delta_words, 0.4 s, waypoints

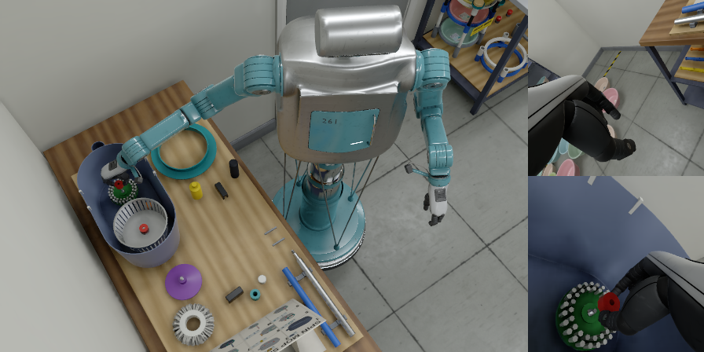R -533 1664 836, 0 100 0, -100 0 -6, 13, tips 15 28 124, 15 67 125, 7 45 63. L 502 1587 677, 0 100 0, -17 0 99, 22, tips 15 -21 124, 15 -72 125, 6 -43 74. Base. Camera 1775, -1 89 46, 100 2 0

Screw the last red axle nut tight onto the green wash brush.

R right 2 down 21 tipaway 0 close 13t500510498i502489497m500500500 L right 0t500500500i500500500m500500500 B500500500
